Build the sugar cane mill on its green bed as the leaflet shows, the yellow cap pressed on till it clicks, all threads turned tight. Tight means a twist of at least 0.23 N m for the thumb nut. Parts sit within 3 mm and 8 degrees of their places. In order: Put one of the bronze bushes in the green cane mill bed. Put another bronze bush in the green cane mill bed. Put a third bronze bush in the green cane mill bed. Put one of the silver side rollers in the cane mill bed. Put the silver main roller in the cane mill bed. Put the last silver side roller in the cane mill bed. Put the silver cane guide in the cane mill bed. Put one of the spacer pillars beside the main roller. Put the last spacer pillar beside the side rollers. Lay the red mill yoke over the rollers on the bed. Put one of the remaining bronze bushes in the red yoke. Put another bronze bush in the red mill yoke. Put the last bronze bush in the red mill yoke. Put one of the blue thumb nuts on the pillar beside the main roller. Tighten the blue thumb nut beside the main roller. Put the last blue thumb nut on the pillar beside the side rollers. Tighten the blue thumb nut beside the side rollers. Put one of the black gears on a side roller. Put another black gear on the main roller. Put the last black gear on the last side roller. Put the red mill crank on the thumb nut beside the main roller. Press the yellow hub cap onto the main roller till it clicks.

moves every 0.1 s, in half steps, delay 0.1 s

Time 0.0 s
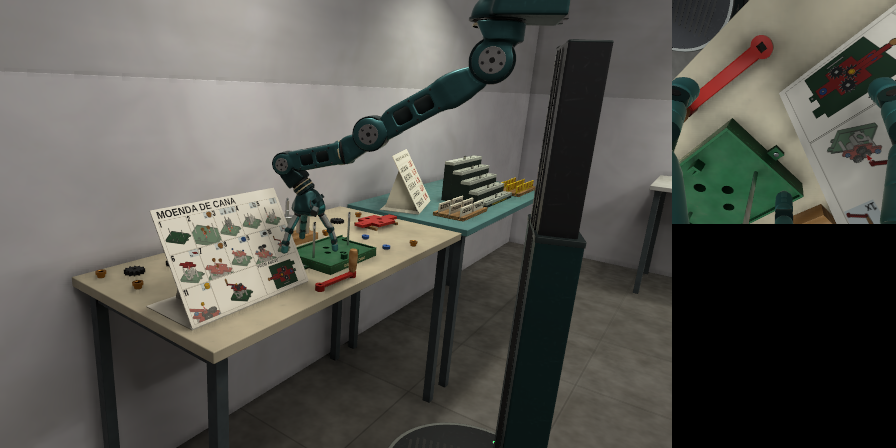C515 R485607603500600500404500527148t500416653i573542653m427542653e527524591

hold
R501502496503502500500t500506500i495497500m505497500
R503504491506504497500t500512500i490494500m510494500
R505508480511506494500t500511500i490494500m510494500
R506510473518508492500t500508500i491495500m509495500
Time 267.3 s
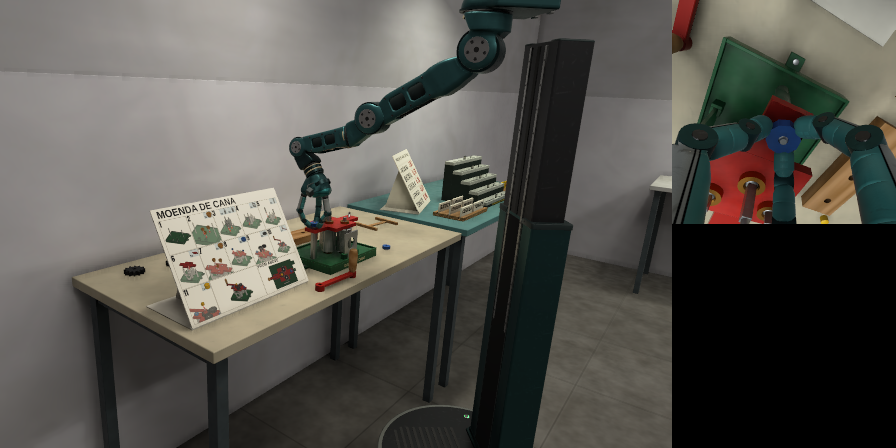C515 R489601641498600502424497565022t500480652i516509651m483510652e531517624

R502500499498620501500
R502498499501620502500
R502498499501620502500
R502500499499620503500
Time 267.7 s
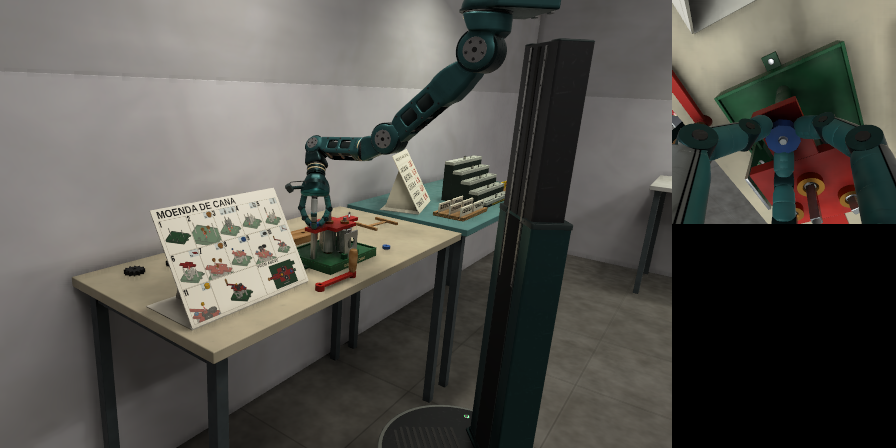C515 R489601641501600500512500599022t500480652i516509651m483510651e544532622

R502498499499620503500t500522488i476487484m527483481
R501498497501620502500m527483481
R501498497503620501500m527483481
R501498497503618501500t500523488i475487484m527483480
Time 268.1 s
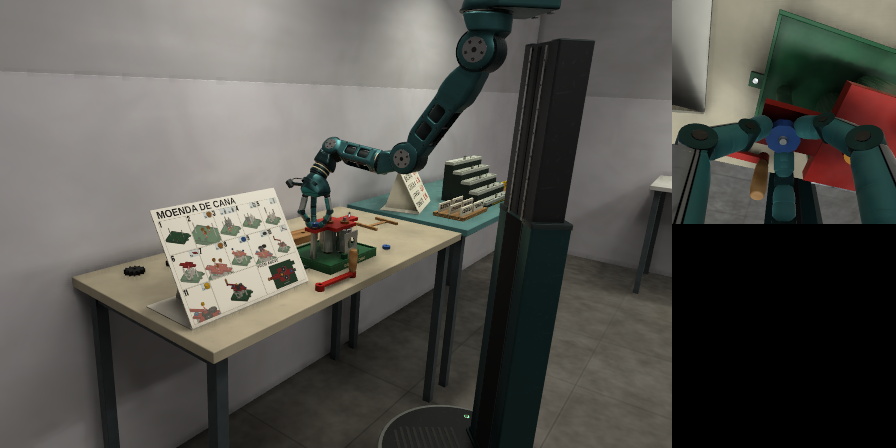C515 R489601641501600499584500554022t500480652i516509651m483510651e558543614

R501498497503612501500i475487484m527482480
R499498498504578503500i475487484m527482480
R499498498504534503500i475487484m527482481
Ri475487484m527482480
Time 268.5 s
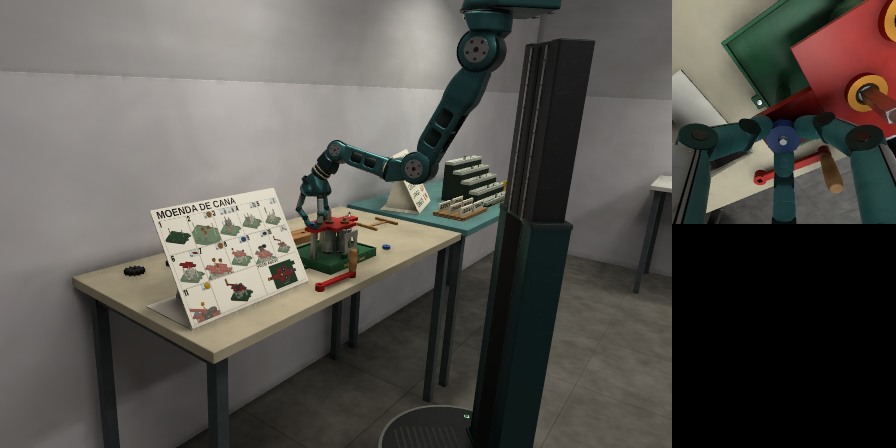C515 R489602641500600498598499482022t500480652i516509651m483510651e564548606

Ri475487484m527482480
Rt500520490i479489487m524484484
R499498498503498501500t500509497i491495496m511493495
R499498498503496501500t500499500i500500501m500500501
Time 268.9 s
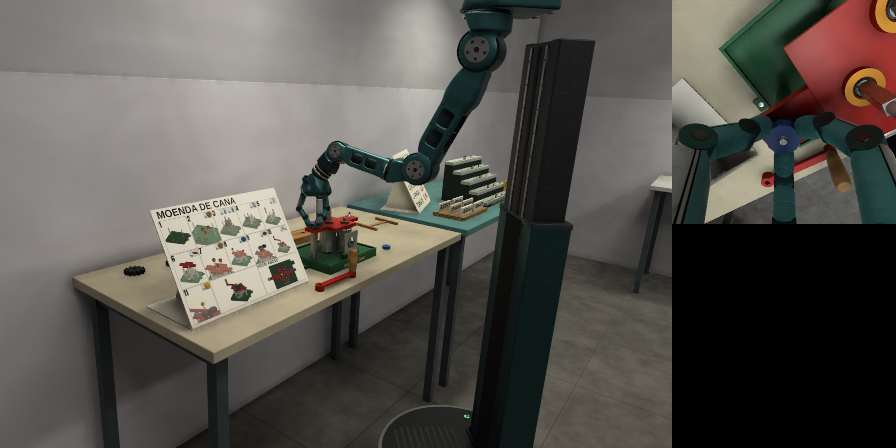C515 R489602641500600499598500479023t500480652i517510651m483510651e564548606

R499498498502492499500t500499500i501500500m499500500
R500500500502488499500t500499499i501500499m499501499
R500500500502456499500t500499499i501500499m498501499
R500500500500416500500t500496500i503502500m496502500
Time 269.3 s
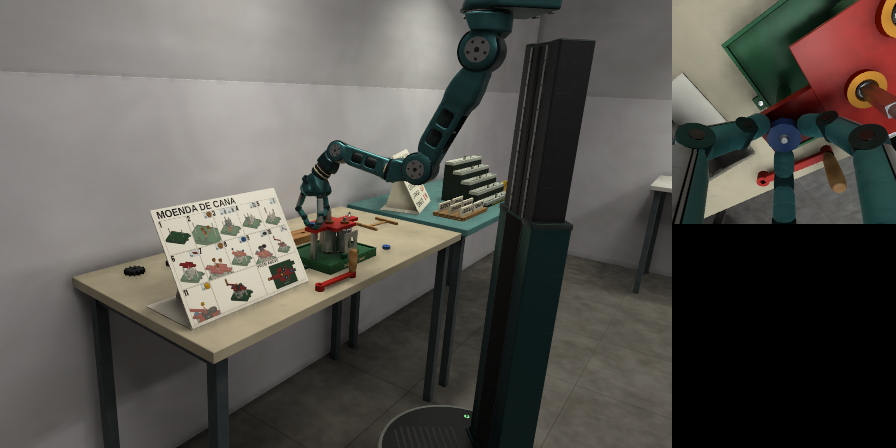C515 R489601641500600499599500487028t500477652i519511652m481511652e564548606

R501500502500394500500t500495500i504503500m495503500
R499500503501388502500i505503500m496502500
R499500503499388503500i503502500m497502500
R498498501498388501500i501501501m498501501
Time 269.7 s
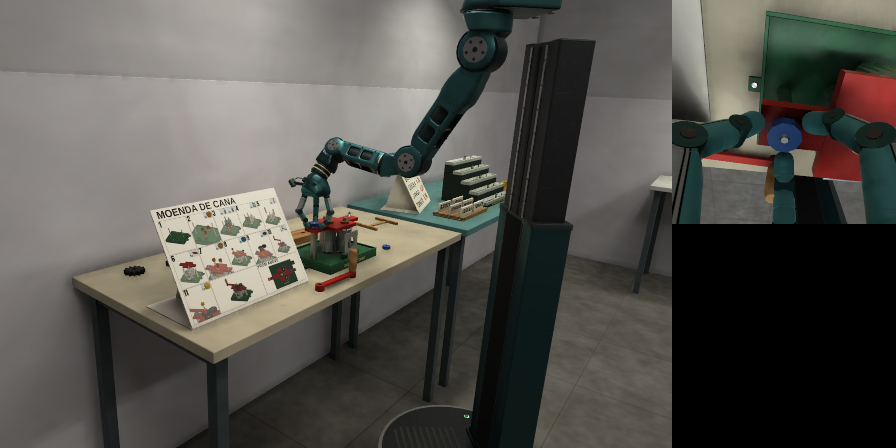C515 R489601641500600500581500559038t500472652i524514652m477513652e559544613

R498498501500388500500
R498498501500388500500
R500500500500388500500
R500500500500390500500
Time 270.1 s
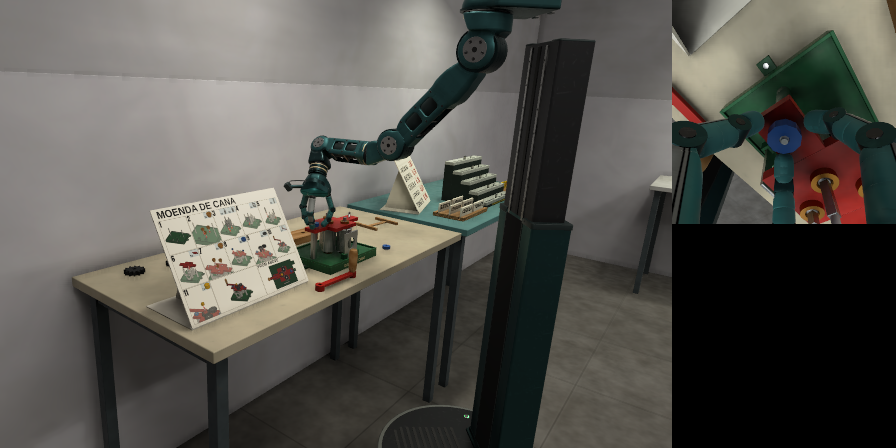C515 R489601641499600500521500598040t500472652i525514653m475514652e547534621

R500498500502390499500
R499498498504388503500
R501498497504388503500
R501500497505388502500
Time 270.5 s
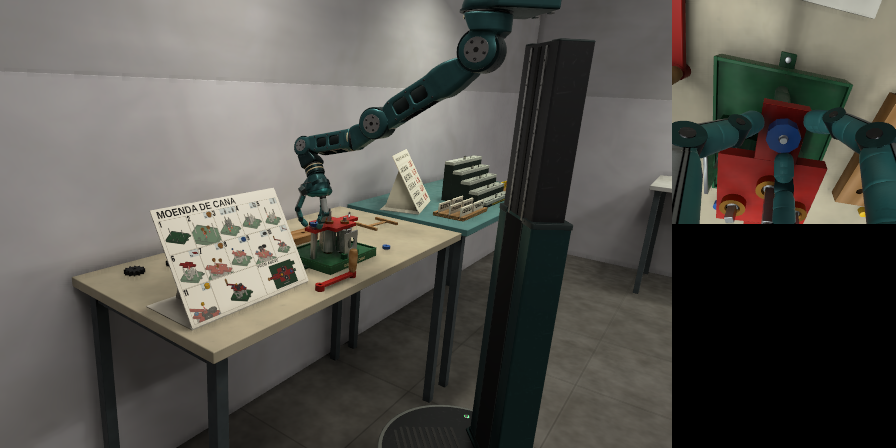C515 R489601641497600501435498576040t500472652i525514653m475514652e533519625

R499498498504388500500
R501500497503388496500
R499500498502388495500
R497502499500388496500
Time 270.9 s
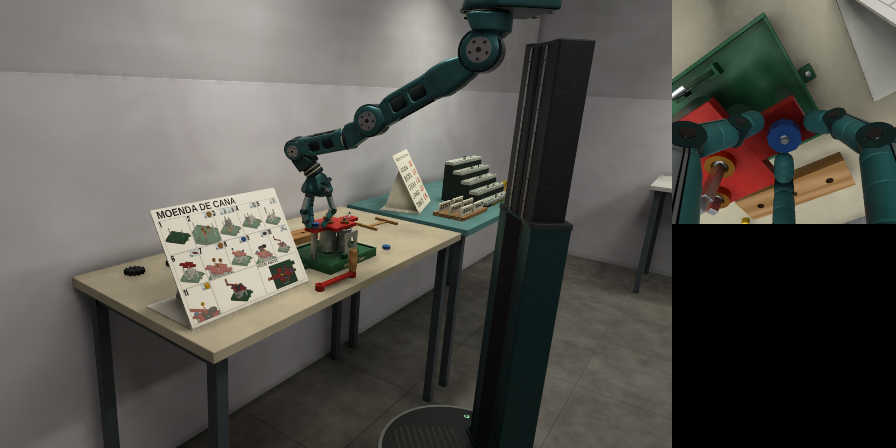C515 R489601641498600500400498504040t500472652i525514653m475514652e528517619

R498502501501388497500
R500502500502390499500
R501500497503390501500
R502500499501388502500
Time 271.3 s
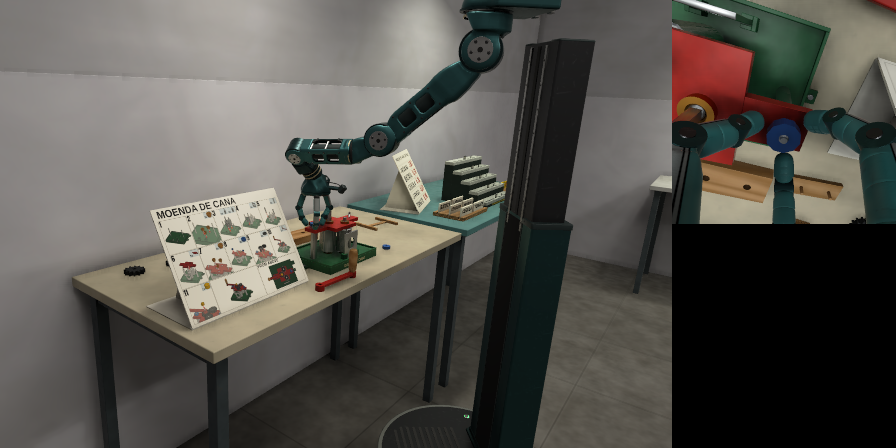C515 R489601641500600499428499430040t500472652i525514653m475514652e536529610

R502500499501388502500
R502502499501388502500
R502502499501388502500
R503500501501388502500
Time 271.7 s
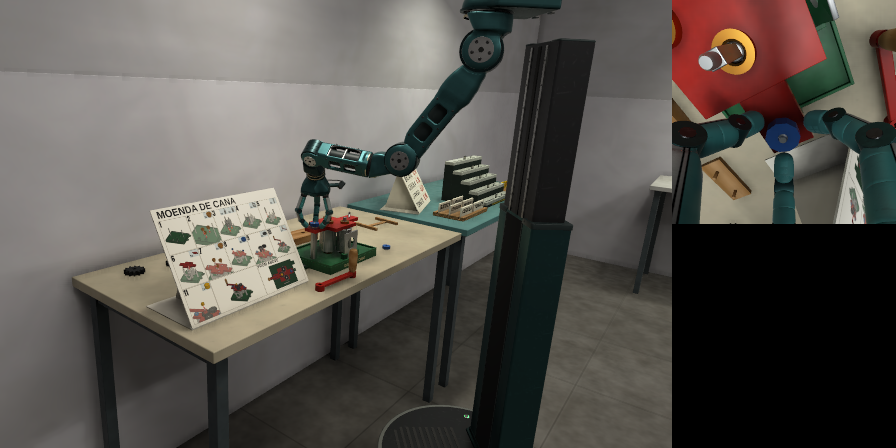C515 R489601641500600499503499400040t500472652i525514653m475514652e550542604

R500500500501390502500
R500500500501392502500
R501500502501426502500
R501500502501468502500
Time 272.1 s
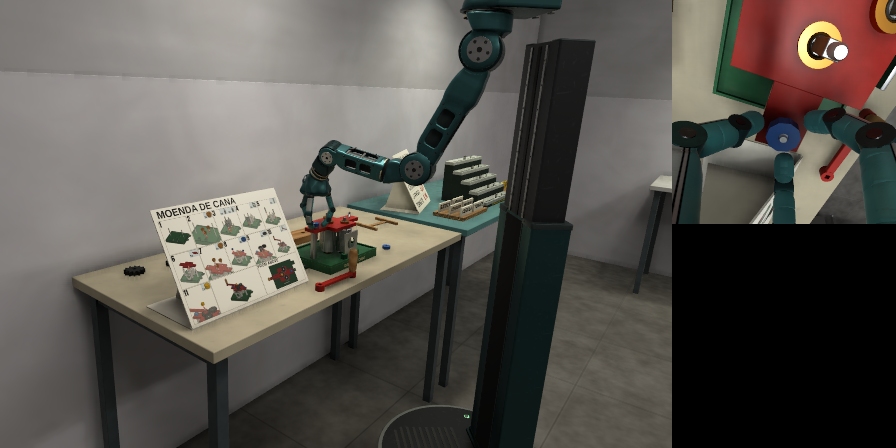C515 R489601641500600500572500431040t500472652i525514653m475514652e561548603

hold
hold
Ri498499500m501499500
R500500500497504499500t500506501i493496500m506496500
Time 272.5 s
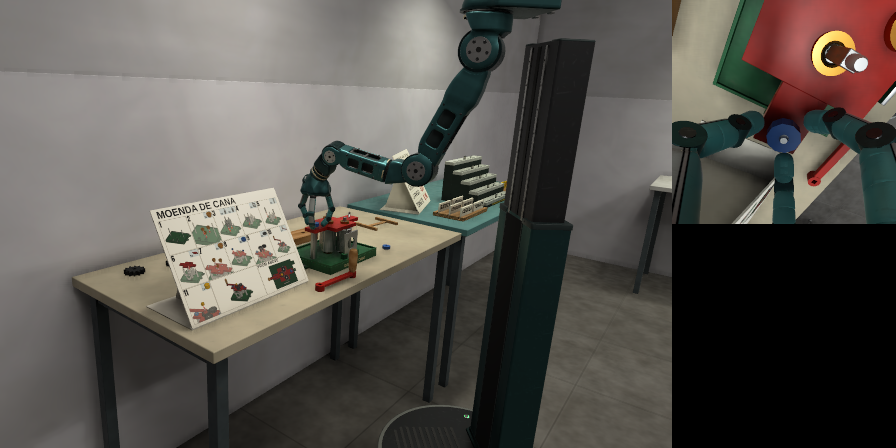C515 R489601641500600500577501436040t500472652i525514653m475514652e563548603

Rt500511501i490494500m510494500
R500498500500504500500t500511500i495497500m509495500
R499500498500508500500t500501500i498499500m505497500
R499500498500520500500t500507496i490495495m508495495
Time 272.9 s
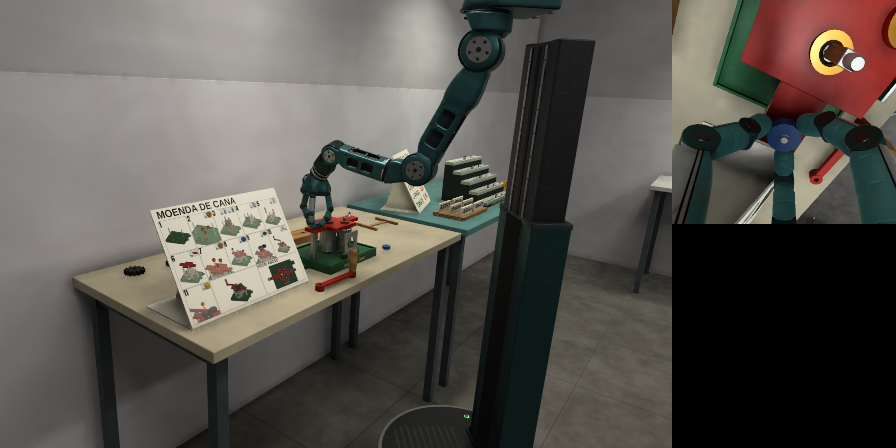C515 R489601641500600500575500434026t500479654i519511654m482510654e562548603

R502502499500556500500t500518491i477487487m520488488
R502502499499592498500t500527485i468482477m529483478
R499500498499612498500t500529484i467481476m532482476
R499500498502618499500t500529483i468481475m532481475
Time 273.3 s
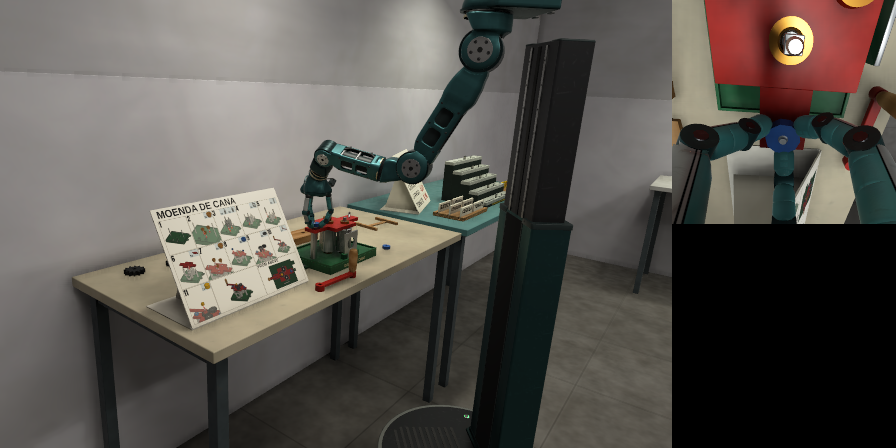C515 R489601641500600499545499411022t500479653i516509652m483510652e559547603

R497498499502620499500t500530483i467481475m533481474
R497498499499620498500
R497498499499620498500
R498498501499620498500
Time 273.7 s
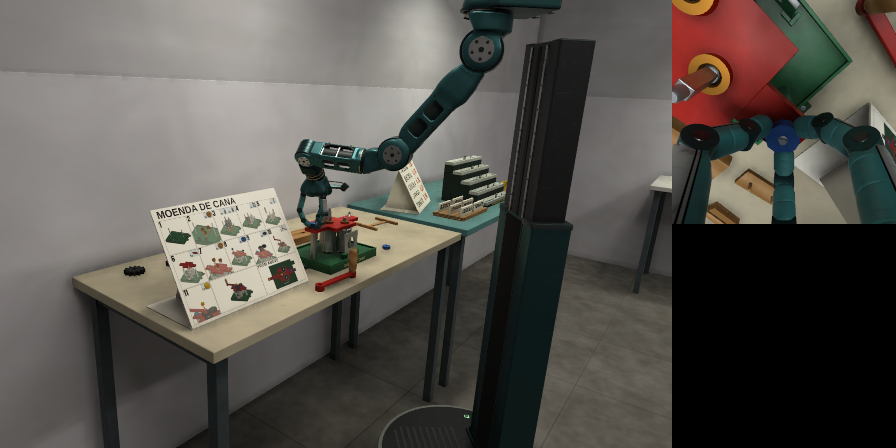C515 R489601641499600500451499413022t500480652i516509652m483510652e545538605

R498498501499618498500
R498498501497616499500
R500498500499618503500
R502498499498620505500
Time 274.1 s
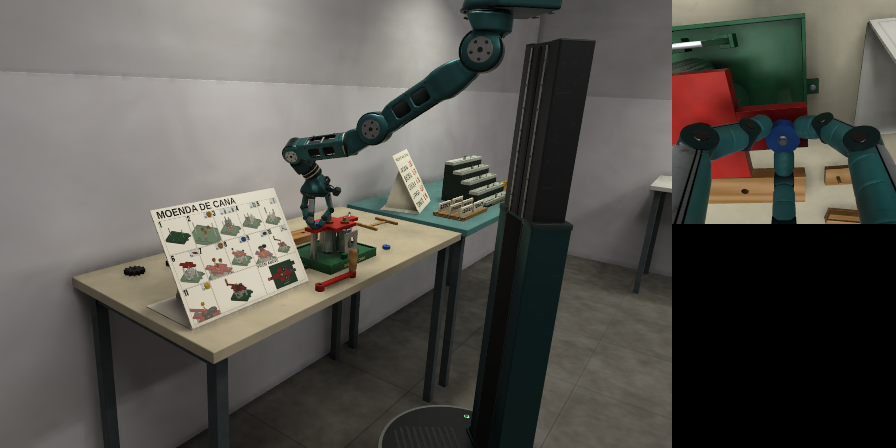C515 R489601641499600501402500480022t500480652i516509652m483510652e530522613

R502498499498620505500
R502498499496620505500
R500498500494622501500
R500498500494622497500
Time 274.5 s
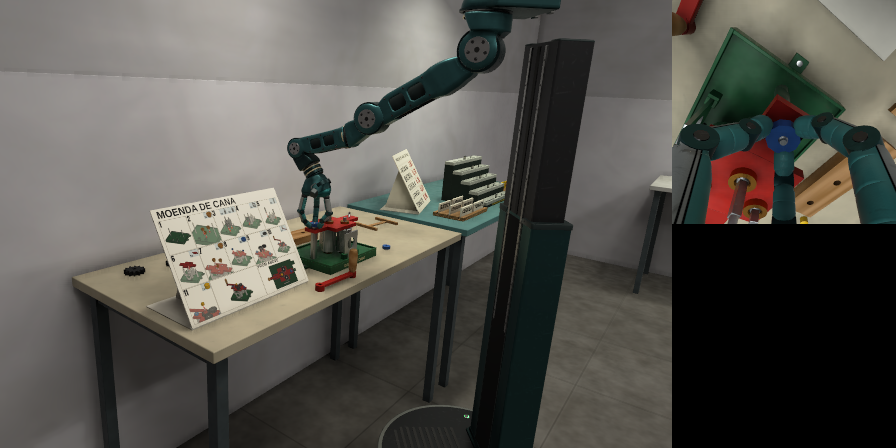C515 R489601641498600502422497562022t500480652i516509652m483510652e529516622

R500498500495620498500
R500498500496618502500
R502498499497618504500
R502498499499620503500
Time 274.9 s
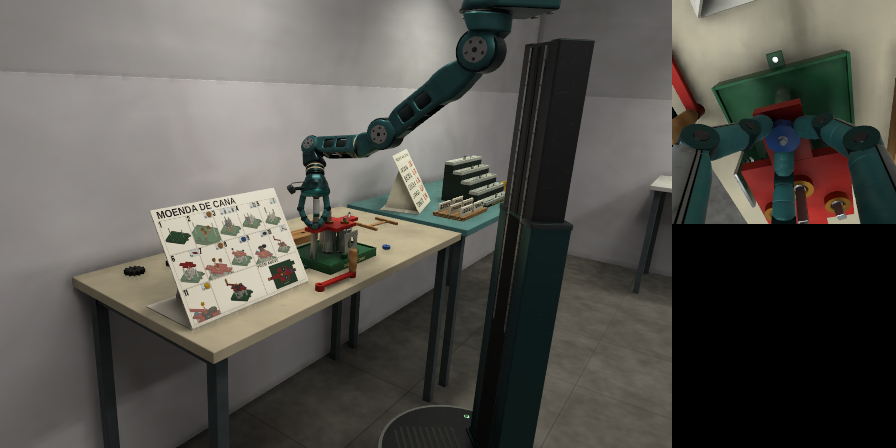C515 R489602641501600501497499600022t500480652i516509652m483510652e539526624

R501498497499620503500
R501498497499622503500
R503498496499624503500t500529483i469481476m533479474
R504498498501624502500
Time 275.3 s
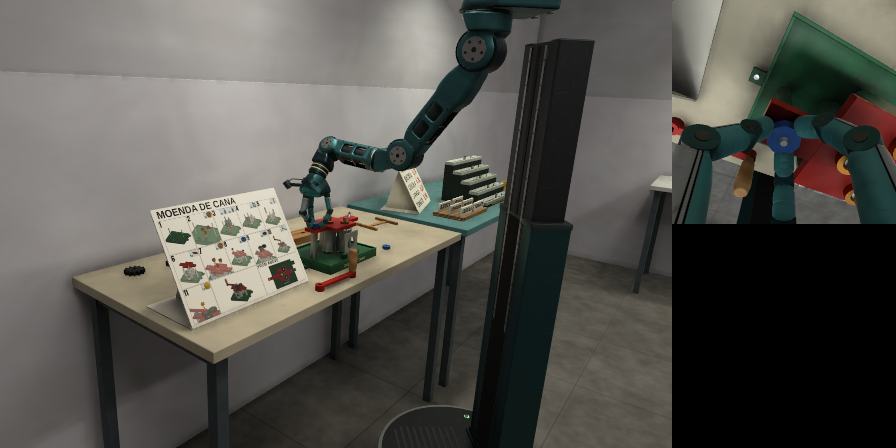C515 R488601641501600500573499568022t500482652i517510652m483510652e554540617

R500498500502622504500t500527484i466480474m531481476
R500498500501620502500t500529483i465480473m532481475
R502498499501590502500
R499498503502542504500i464479472m531481476
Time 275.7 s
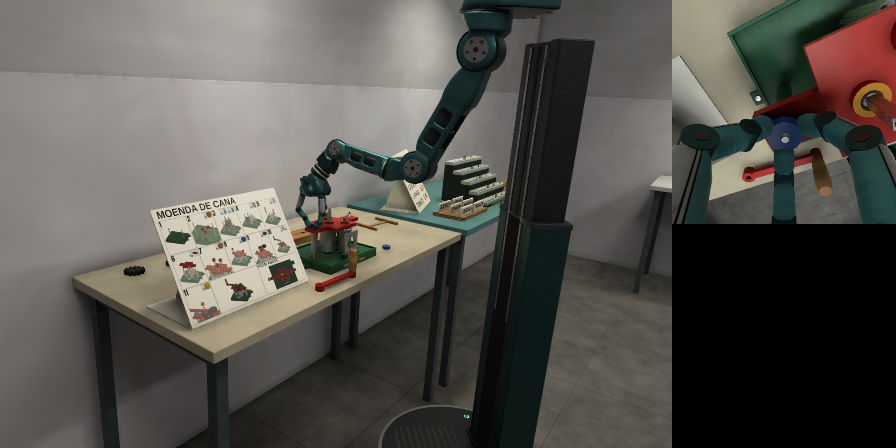C515 R489601640501600499599499490022t500481652i519511653m486508651e563547608

R500498504501514502500t500529483i462478471
R499498507i462477470m530482476
Rt500528483i464478472m529483477
Rt500514493i481488489m515491491
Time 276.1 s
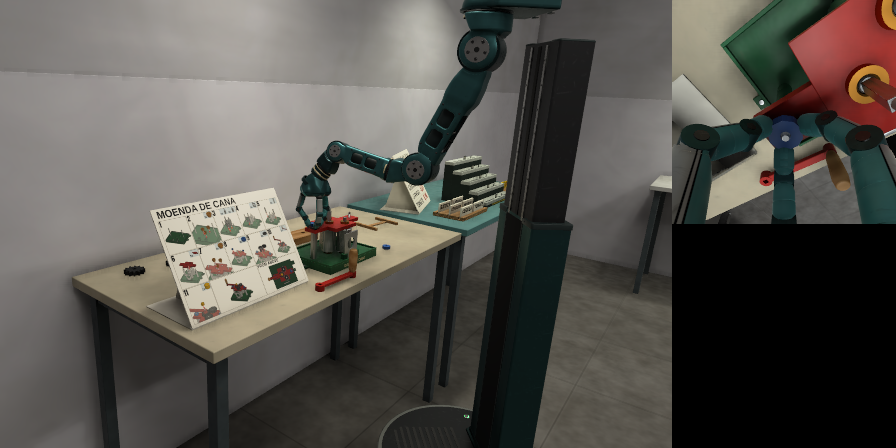C515 R489601640500600499598500481022t500481652i519511653m486508651e564548606

R501496506t500499500i500500501m501500500
Rt500499500i501500500m499500500
Rt500499500i501501500m499501500
R498490505500496500500t500500499i502501499m500500499
R499478507500486500500t500498499i503502500m499500499
